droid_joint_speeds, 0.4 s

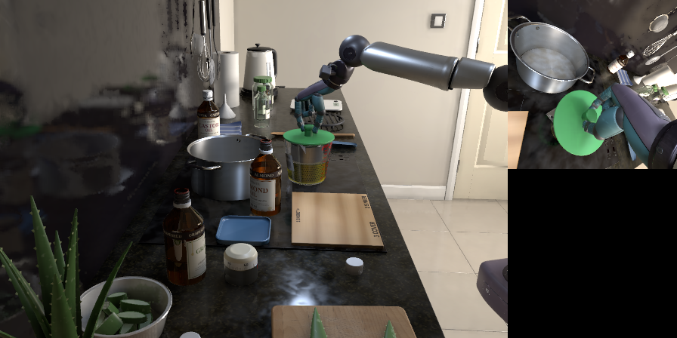R joints 47 22 3 59 -4 62 4, 484 -409 148, -1 0 -100, 68 -74 -1, 12, tips 16 27 124, 15 62 126, 6 45 63, -10 43 56, -22 42 51. Torso joints 478. Base. Camera 900 782 520, -20 -91 -37, -98 22 0

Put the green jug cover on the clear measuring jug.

[0.00, 0.00, 0.00, 0.00, 0.00, 0.00, 0.00, 0.70, -0.002, -0.036, 0.002, -0.001, 0.043, -0.001, 0.000, -0.003, 0.007, 0.001, -0.005, 0.009, -0.001, -0.004, 0.009, 0.000, 0.000, 0.000, 0.000]
